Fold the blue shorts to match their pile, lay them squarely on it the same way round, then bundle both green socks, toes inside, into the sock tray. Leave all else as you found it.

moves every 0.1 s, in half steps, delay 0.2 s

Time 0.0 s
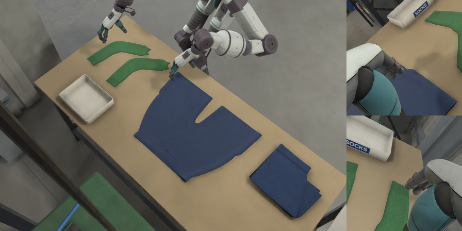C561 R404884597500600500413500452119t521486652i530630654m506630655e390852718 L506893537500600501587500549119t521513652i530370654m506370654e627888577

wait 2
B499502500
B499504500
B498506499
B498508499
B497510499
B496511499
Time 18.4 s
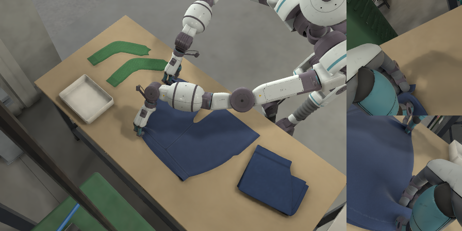C561 R492917539500600500432499427027t522538651i530583653m506589653e567839655 L450916461500600500547500588028t522463651i530417653m506412653e577849461

R496510495t500497501i500501501 L502508501t500501500i500499501
R496510495t500500501i500499500m500498500 L501510503t500497500i500499500
R495510497t500503500i500498500m500498500 L502508504i500501500m500502500
R495508497m500499500 L503508507i500503500m500504500
R495508497t501514498i500493499m500496499 L501510506t500497500i500504500
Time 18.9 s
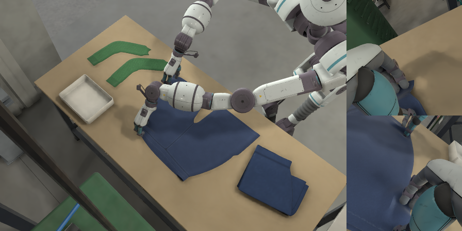C561 R491916538500600500432500427042t521525654i530588655m506589655e566839654 L451916462500600500547500588041t521472653i530411654m506409654e577850460

R495508497t502525494i500486497m500492498 L501510506i500504500m500504500
R495508497t504535489i499479493m500488496 L503508507t500496500i500504500m500504500
R496506495t503528490i499481494m500489497 L503508507i500504500m500504500
R496504495i500486496m500492498 L503508507t500497500i500504500m500504500
R495504497t502513495 L503508507t500497500i500504500m500504500
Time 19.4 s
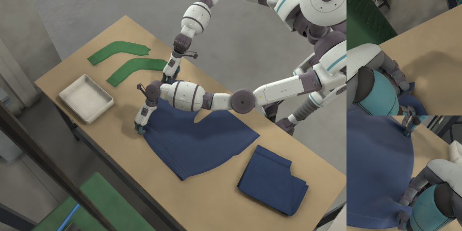C561 R490917537500600500432500427003t522552647i529573651m506579652e565840653 L452916463500600500547500588031t521467653i530416654m506415654e577851460

R495506497m500494499 L503508507t500497500i500504500m500504500
R494508494t502513495m500494499 L503508507t500497500i500504500m500504500
R494508494t502514495i499486496m500493499 L503508507t500497500i500504500m500504500
R495508497 L503510507t500497500i500504500m500504500
R495508497t502518493i499484494m501492497 Lt500497500i500504500m500504500
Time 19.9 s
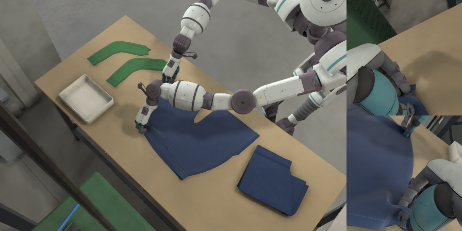C561 R489917536500600500432499427002t523552648i530572652m506576653e564841652 L452916464500600500547500588021t521462653i530422654m506420654e578852459

R495510497t503522491i500482493m501491496 L501508506t500497500i500504500m500504500
R495508497t503523491 L501508506t500497500i500504500m500504500
R495508497i499481493 L501510506t500496500i500504500m500504500
Rt502523490i498480492m500490496 L501508506i500504500m500504500
Rt503524490 Lt500496500i500504500m500504500
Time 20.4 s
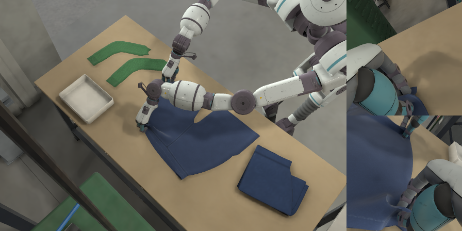C561 R488916535500600499432499427001t523551649i531572653m506574653e564841651 L453916465500600500547500588010t522457653i529428654m506425654e578852459

Ri500479491 Lt500496500i500504500m500504500
R497508501 Lt500496500i500504500m500504500
Rt504525489m501490496 L499510502t500495500i500505500m500505500
Lt500499500i500501500m500505500
Ri501478491 Lm500505500
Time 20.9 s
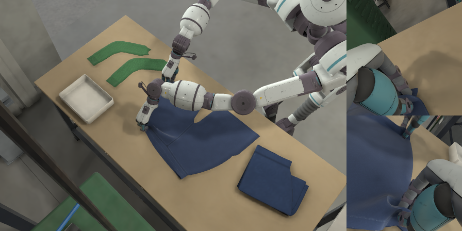C561 R488916535500600499432499427001t522552650i528572654m505573653e564841651 L453916465500600500547500588004t522455654i530431655m506430654e578853459

Lt500498499m500506499
Rm501490496 Lt500495498i500503499m500501499
Lt502482494i500511496m500504497
Ri497478491 Lt503470488i499519492m501508495
Rt502526488m500489495 Lt505461483i499525489m501512494
hold
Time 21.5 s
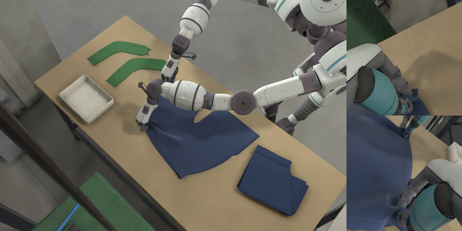C561 R487916535499600499431499427001t523551650i532572654m506573654e563841651 L453916465500600500547500588001t521455654i530433655m506434654e578853459

Rt503527488i499478490
Ri499477490
hold
R499504502503500499500 L499506502
R499496502 L499500502500500500500i499525488
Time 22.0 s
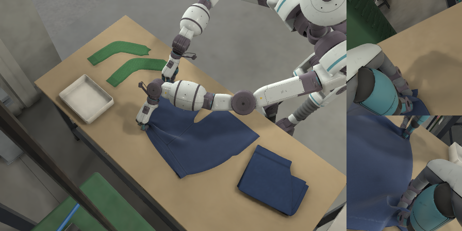C561 R488916535500600499432499427000t522551650i529572654m506572654e563841651 L453916465500600500547500588000t521454654i530433655m506435654e578853459

R498484499504500501500 L498494499502500501500e502494479
R499472497503500502500m501489495 L501484498503502502500e501492469
R503462495505500503500 L502474497503502502500e504486462
R506454494505500503500 L504468498505504503500e503484456
R510448492505500503500 L507464493504504505500e505482446
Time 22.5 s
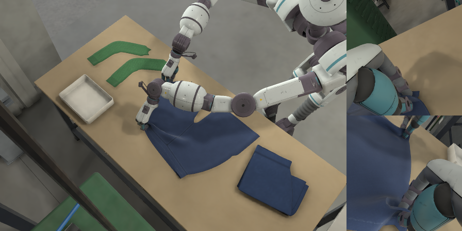C561 R488912535499600502432500427000t521551650i528572654m506571654e563840651 L453914465499600501548499588000t521454654i529433655m506435654e578852455

R511440488506500506500 L508460491506504506500e508480441
R515440484506500506500 L509460489507504504500e512486443
R519442482506500506500 L513462487507504504500e514496447
R522444478507500504500 L514462486506504506500e517502449
R524444475507500504500 L515462484506504506500e519500450
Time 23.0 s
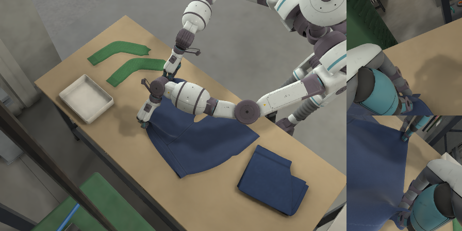C561 R491898532494600506432500427000t521551650i528572654m506571654e562836651 L455905464494600505551498586000t521454654i529433655m506435654e580848442

R528446473507500504500 L517466482507504504500
R529450474504500505500 L519466479507504504500
R532450471504498505500 L520466480506504506500
R533454469507498504500 L522470481504504505500
R530458469507500504500 L520474480505504503500
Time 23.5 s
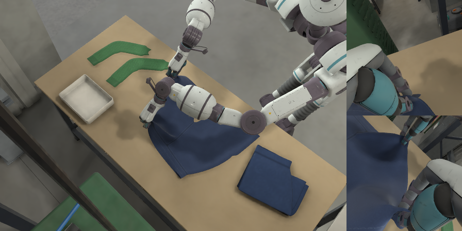C561 R497884526489599511431500427000t521551650i528572654m506571654e559834648 L459895459489599510554497584000t522454654i529433655m506435653e585849429

R528464473505500503500 L518478481505504503500
R524474478503500502500 L515484484
R520478480 L513486487502502504500
R514484486502500501500 L511488491
R512488489502500501500e492492490 L508492491e511510491
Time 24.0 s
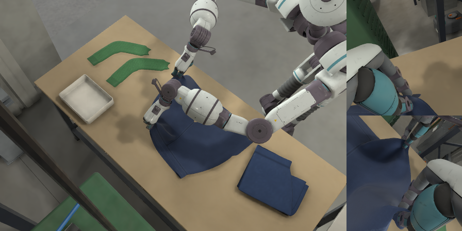C561 R504875519486598515432501427000t521551650i528572654m506571654e554833643 L464889455486598514556497583000t522454654i529433655m506436653e591850419

R507494493
hold
hold
hold
hold
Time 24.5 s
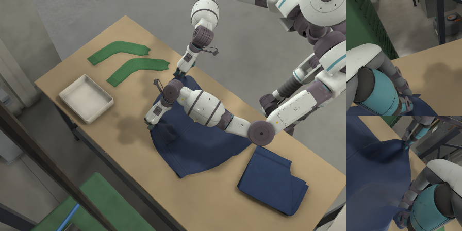C561 R506873517485598515432501427000t521551650i528572654m506571654e553832641 L465887454484598514557497582000t522454654i529433655m506436653e592851417

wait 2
R505494496502500501500 L504496498502502501500
R511488491501500503500 L507492493
R520482484501500503500 L512486489503502502500
R525478481502500504500 L515484484503502502500
R532472473504500505500 L520480480502502504500
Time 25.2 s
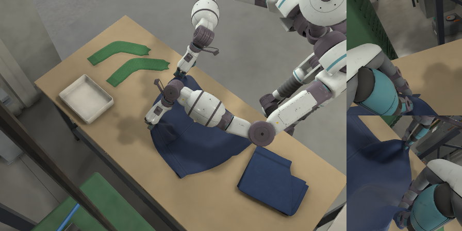C561 R507872516484597516432501427000t521551650i528572654m506571654e552832640 L466887453484598515557497582000t522454654i529433655m506436653e593851416

R538470468504500505500 L523480477504504505500
R546468459504502505500 L529478471506504506500
R552468451506500506500e465492441 L534476467506504506500
R557470447507500507500e461494429 L536478464506504506500
R557474447507500507500e462492424 L537482462506506506500
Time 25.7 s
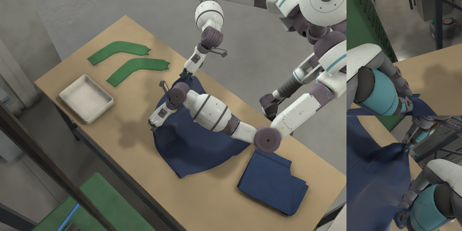C561 R515865510480596518431500427000t521551650i528572654m506571654e547831633 L471882448481596518560497580000t522454654i529433655m506436653e599853408

R560480446507500504500 L540486462506506506500
R556480444507500504500 L540486462504504508500e549504451
R559486443507500504500 L540488462506504506500
R559490443506500506500 L538492461506504506500
R561494444506500506500e475494404 L538494461506504506500
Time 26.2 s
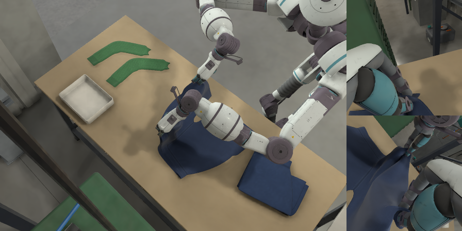C561 R530858496475594523432500427000t521551650i528572654m506571654e538830613 L480877439475594523563497578000t522454654i529433655m506436653e611855396

R561496444506500506500e475472404 L540498462504504508500
R562500443507500504500e475444404 L540500462504504508500
R560504442507500504500e479426402 L541502460506504506500
R559506443507500507500e483418402 L541502460506504506500
R560512446506500506500e492418396 L540508462504506508500
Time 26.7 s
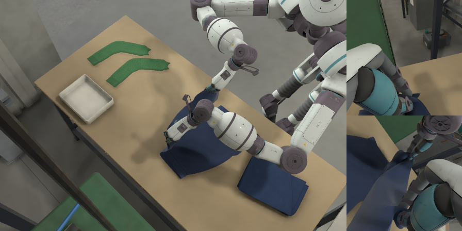C561 R545857482470592527432500427000t521551650i528572654m506571654e531825589 L490876430470591528566498576000t522454654i529433655m506436653e625857385

R560516446506500506500e498418395 L539510463504506508500
R558520445507500504500e505420395 L540514462504504508500
R558522445507500504500e514422389 L538512461504504508500
R557528447506500506500e522424387 L540520462504504508500
R556534448506500506500e529430387 L538526465506504506500
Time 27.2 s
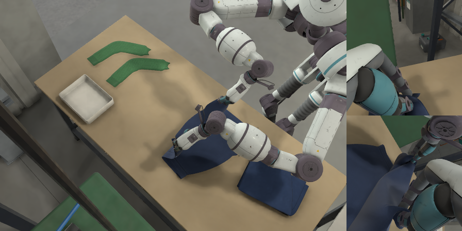C561 R558860469465588532432500427000t521551650i528572654m506571654e530804563 L499877421466589532568500573000t522454654i529433655m506436653e641859377

R553532449504500505500e540428390 L533518464506504509500
R548536457505500503500e533466407 L532524471504504508500
R539532463504500505500e529496421 L528522473503504507500
R533534472503500502500e518520440 L523526479502504504500
R524524475502500504500e524494446 L514514483503502507500
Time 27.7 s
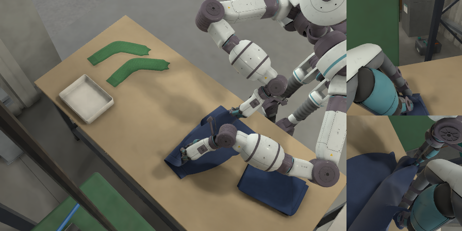C561 R573868455460584537431500427000t521551650i528572654m506571654e538787534 L509882411461584537571502571000t522454654i529433655m506436653e657859372

R518522483e524480456 L513516487502502504500
R513512487e521474468 L510508492
R511510495 L508508496
R503502499500500500500 L500502500502500501500
L497500501
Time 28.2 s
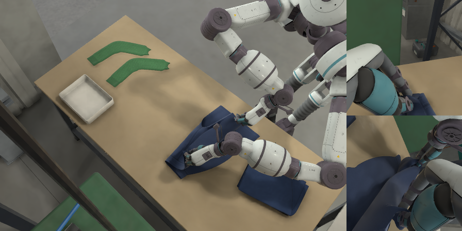C561 R579875449458582539431500427000t521551650i528572654m506571654e543786521 L513887407459582540572503569000t522454654i529433655m506436653e665860370

L500502500500500500500
hold
hold
hold
hold
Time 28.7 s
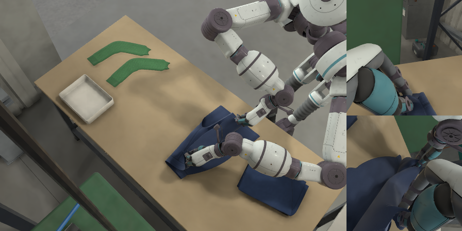C561 R580875449458582539431500427000t521551650i528572654m506571654e544786521 L513887407458582540572503569000t522454654i529433655m506436653e666861370

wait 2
R496496502502500501500 L498500503
R492492504 L495500504501500503500
R487488508503500502500 L491500506502500504500
R482486512504498505500 L489502509504500505500
R477482516506498506500 L485502512506502506500
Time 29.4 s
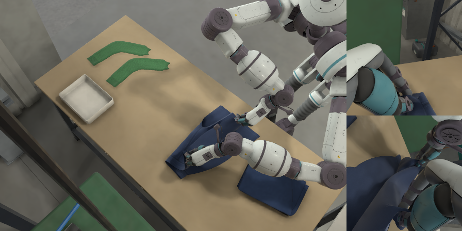C561 R579874450458581540431500427000t521551650i528572654m506571654e544785521 L513887407458581540572504569000t522454654i529433655m506436653e665861370

R473480518507500507500 L482502512507502507500
R468478522509500508500 L480502516508500510500
R465478527511500509500e498470521 L478504519508500510500
R462478532509500511500e499466523 L478504519508500510500
R462480532509500511500e498466525 L476502518508500513500
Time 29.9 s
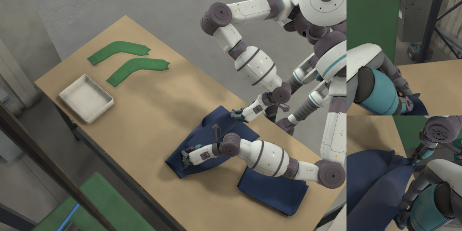C561 R573870454453577544432500427000t521551650i528572654m506571654e543781525 L509888410453577544572504569000t522454654i529433655m506436653e664864372

R462486535509500511500e499472523 L476506518508500513500
R463488533511500509500 L476504518509500511500e490516515
R467490531509500508500 L479504517508500510500
R468490527506500509500 L480500516506500509500
R475498527507500507500 L487510513506500506500
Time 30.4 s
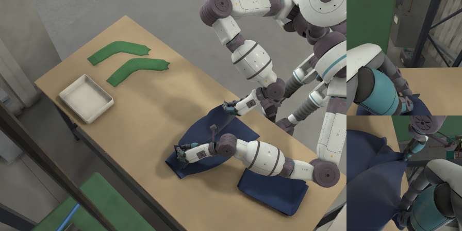C561 R563865463447568550432500427000t521551650i528572654m506571654e542773531 L503889415447568550572506569000t522454654i529433655m506436653e661870376

R478498522506500506500 L486500510504500508500
R484498513504500505500 L490500508504500505500
R489498509 L494502506502500504500
R494498506503500502500 L496500502
hold
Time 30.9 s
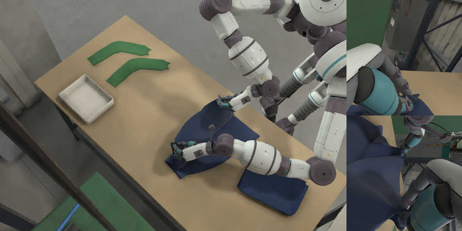C561 R556864469443563553432500427000t521551650i528572654m506571654e542770535 L499889419443563553572507569000t522454654i529433655m506436653e660873379

L500500500
hold
hold
hold
hold
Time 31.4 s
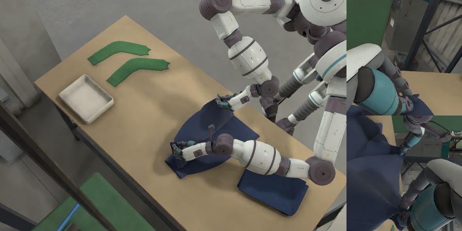C561 R555863469442561554432500427000t521551650i528572654m506571654e542770536 L498889419442562553572507569000t522454654i529433655m506436653e659874379

hold
hold
R499494502 L499496502
R498488503 L498492503500502500500
R496480507498502499500 L497488505
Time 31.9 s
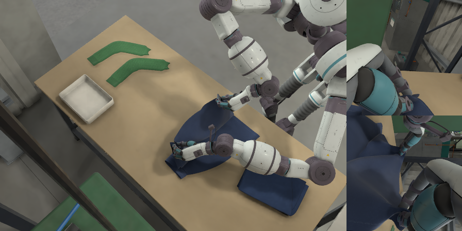C561 R555863469442561554432500427000t521551650i528572654m506571654e542770536 L498889419442562553572507569000t522454654i529433655m506436653e659874379

R493476510 L496486507
R488472514 L493484510
R485470516 L491482513
R480476520 L489484517503500499500
R476486525e497484537 L486488517
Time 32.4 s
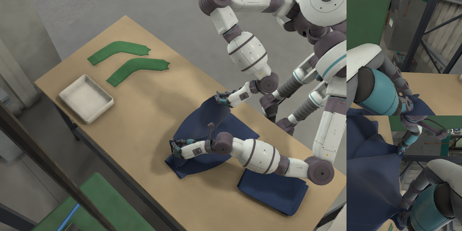C561 R553858472443562554432500427000t521551650i528572654m506571654e541767540 L497886421443562554572507569000t522454654i529433655m506436653e658873379

R473496530e496488538 L483494518
R470498531e505468537 L482498517
R470500531e512458529 L482502517
R473498530e510466528 L485502516
R476500525e501484532 L487502513
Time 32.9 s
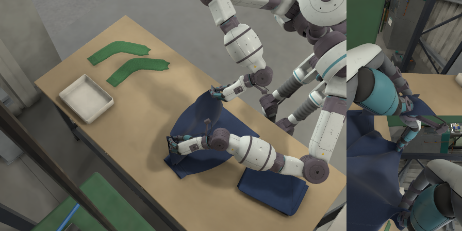C561 R546855479443562554432500427000t521551650i528572654m506571654e541762550 L493884425443562554572506569000t522454654i529433655m506436653e653874381

R478502522e496496531 L488506511
R482500517 L489504509
R488498511 L491502506
R494498506
hold
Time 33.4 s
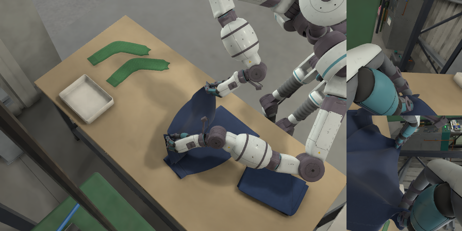C561 R541855484443562554432500427000t521551650i528572654m506571654e542757557 L490884428443561554572506569000t522454654i529433655m506436653e649876384

hold
hold
hold
hold
hold
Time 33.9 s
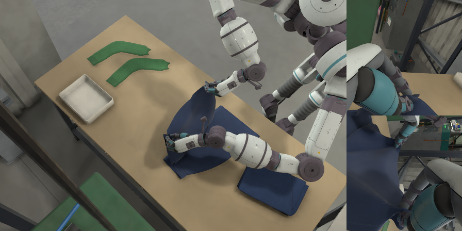C561 R541855485443562554432500427000t521551650i528572654m506571654e541757558 L489885428443561554572506569000t522454654i529433655m506436653e649876385

hold
hold
hold
hold
hold
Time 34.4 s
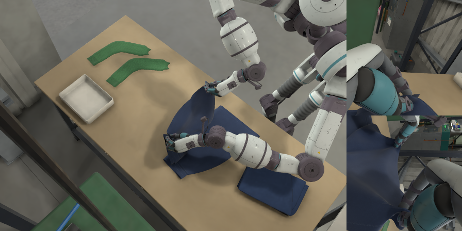C561 R541855485443562554432500427000t521551650i528572654m506571654e541757558 L489885428443561554572506569000t522454654i529433655m506436653e649876385

hold
hold
hold
hold
hold
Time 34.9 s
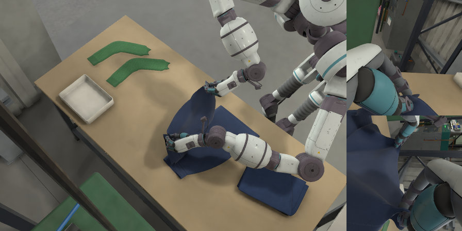C561 R541855485443562554432500427000t521551650i528572654m506571654e541757558 L489885428443561554572506569000t522454654i529433655m506436653e649876385

hold
hold
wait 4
R505502496 L503500499
R510502492 L505502496
R516504487 L507502493
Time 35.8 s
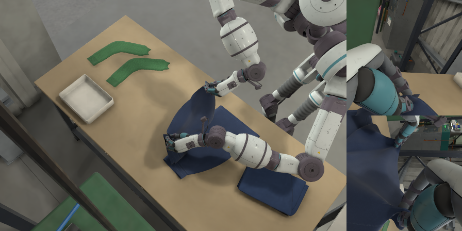C561 R541855485443562554432500427000t521551650i528572654m506571654e541757558 L489885428443561554572506569000t522454654i529433655m506436653e649876385

R521504483 L508502491
R524508478 L512504489501502503500
R529510474e507506454 L515506488
R534516470e509512443 L516508487
R537520467501500503500e508518438 L517508485502500501500
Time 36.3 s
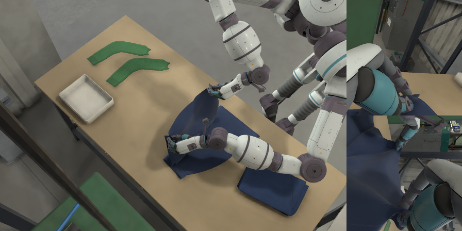C561 R545857481443562554432500427000t521551650i528572654m506571654e542759553 L492885426442561555572507569000t522454654i529433655m506436653e651876383

R534528467e509524436 L517512482
R532532466e510524437 L515512484501500503500
R534534467502500501500 L514514486501500503500
R534536467 L515516484
R533536469 L517516482502500501500e521494490
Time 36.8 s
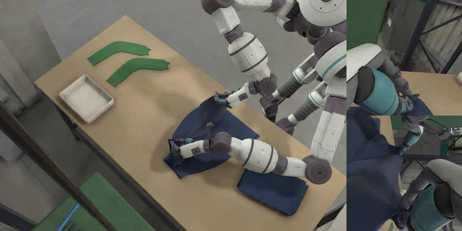C561 R553862473442561554431500427000t521551650i528572654m506571654e544763537 L495888423442560555572507569000t522454654i529433655m506436653e657876381

R531536468502500501500 L515514484
R531534468 L514514486503500502500
R533536469501500503500e506552451 L514518486
R532536471e498572460 L515516484
R532540471e496588466 L514516486501500503500
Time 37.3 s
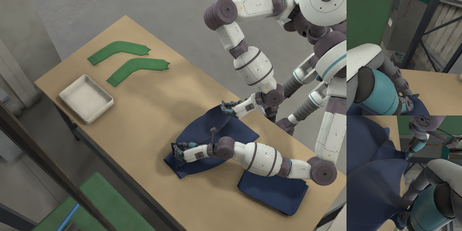C561 R562872464442559555431500427000t521551650i528572654m506571654e547772522 L500892419441558556572507569000t522454654i529433655m506436653e662876380

R530540469502498501500e494588472 L513518487
R527536470e509570465 L513514484
R530542472502500501500e516550458 L514520486502500501500
R529540471501500503500e524532453 L514518486503500502500
R529542471e527530453 L516520487
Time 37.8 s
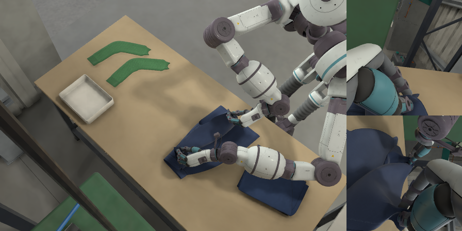C561 R570882456441558556431500427000t521551650i528572654m506571654e547792513 L503896415440557556572508569000t522454654i529433655m506436653e667876379

R526540472502500504500e528526454 L513512484502500504500
R525546476e530534455 L512522489
R524542475e529532459 L511518488
R523542477502498501500t505527488 L511518488502500501500
R520538480 L511518491
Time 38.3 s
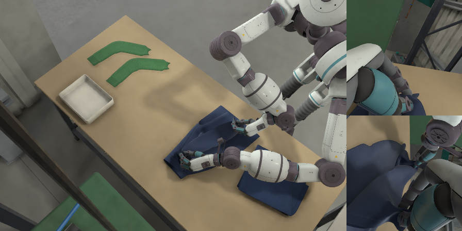C561 R577893449440556557431499428000t521551650i528572654m506571654e554800501 L506900411439554557572508569000t522454654i529433655m506436653e672877378

R515530484 L508514491
R512524489 L506510492
R507518493500500500500 L503508495502502501500
R506514494 L504506498
R505508496 L503504499500500500500
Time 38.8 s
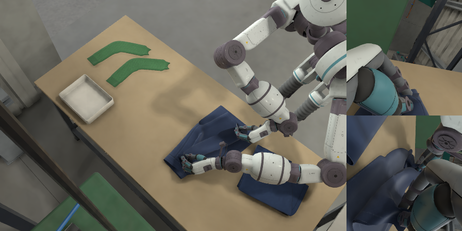C561 R581901445439555557432500427000t521551650i528572654m506571654e559807495 L509904409438554558572508569000t522454654i529433655m506436653e675877378

hold
R500500500
hold
hold
hold
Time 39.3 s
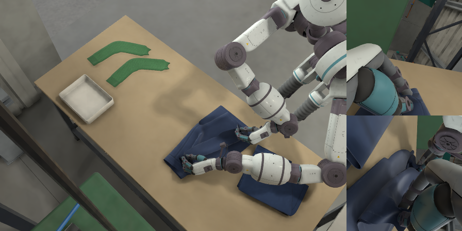C561 R582902445439555557432500427000t521551650i528572654m506571654e560809494 L509905409438553558572507569000t522454654i529433655m506436653e675877378

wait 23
R499490502 L500492500
R497478505498500499500 L498482499498500499500
R494462508495500497500e486470517 L497468501497500498500
R493454510494500494500 L498462503496500495500
R491450511494500494500 L498458503496500495500
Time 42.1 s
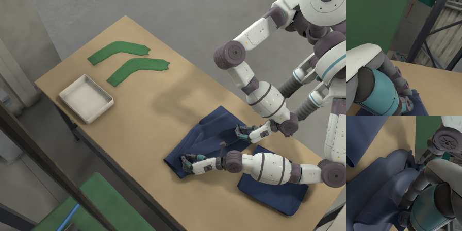C561 R581900445439556557432500427000t521551650i528572654m506571654e559808495 L509903409439554558572507569000t522454654i529433655m506436653e675876377

R492452512496500495500 L499458502496500495500
R493460510498502496500 L498466499495500497500
R496470507498500496500 L498474499497500498500i499525488
R498484503t503516493i502485494m500495497 L500488500t502474489i500515493m500502498
R500494500500500500500t501495500i502501498m500506499 Lt500497497i500495499m500488501
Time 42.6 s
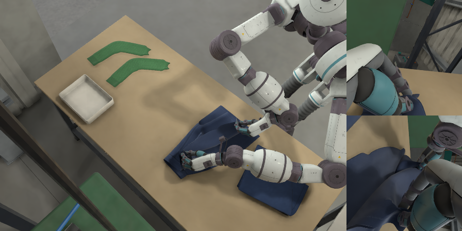C561 R580888448442561554431500427000t521551650i528572654m506571654e553800502 L508893409441558555572507569000t522454654i529433655m506436653e673872375

Rt500481502i502512500m500513500 Lt499514499i499484499m500481501
Rt500478503i500515501m500513501 Lt499518501i499482500m500482501
Rt500481502i500514501 Lt499520501i500484500m500487501
Rt500493501i500505500 Lt500508500i500494500m500495500
Ri500499500 Lt500501500
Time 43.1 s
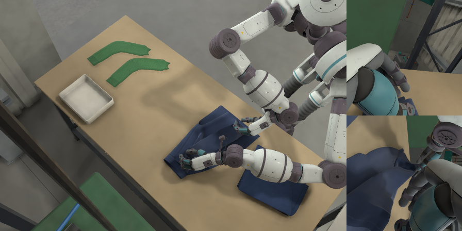C561 R580887448442561554432500427031t521533653i530584654m506584654e552798503 L508892409441559555572507569029t521466653i530417654m506417654e673871374

Rt500501500i500498500 Li500502500
Rt500501500
hold
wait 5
R494496506498500499500e487504516 L507496497498500499500t500501500i500499500m500499500
R489492512496498495500e476510532 L517488492495502497500t500502500i500498500m500498500e513476484
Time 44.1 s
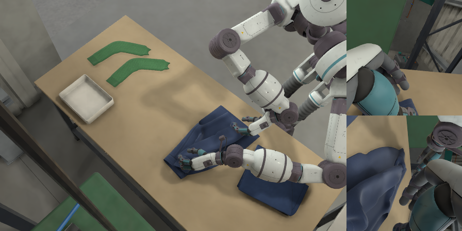C561 R580887448442561554432500427035t521530653i530586654m505586655e553798503 L508892409441559555572507569036t521470653i530415654m506414654e673871374

R484486521494498491500e463516552 L530480487493502496500t500503500i500496500m500497500e521462476
R480478527493496488500e457512568 L539474485490502493500t500501500i500498500m500498500
R471476536493496486500e455482578 L551476481489504491500t500504500i500496500m500496500
R465470542491494484500e461446584 L560468475485506490500t500502500i500499500m500499500
R461466548489494481500e455440607 L572468471484506487500t500505500i500496500m500496500
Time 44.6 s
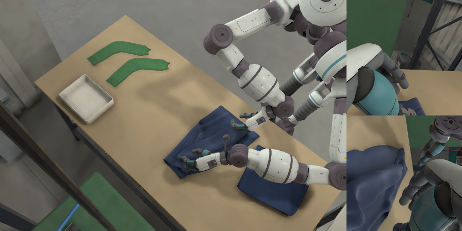C561 R576884452445567550433501425035t521530653i530586654m505586655e546801512 L515889406444564553573509568041t521472653i530411654m506411654e677865370

R455462554487494477500e452458634 L580464469482506488500t500501500i500499500m500499500
R451468559486494474500e453476651 L584472472481508485500t500504500i500496500m500496500
R447470558485492476500e462482659 L582470470479508484500t500501500i500499500m500499500
R447478558488492475500e470492665 L584480474479508484500t500504500i500496500m500496500
R444480556487492477500e483500664 L584480474479506484500t500501500i500499500m500499500
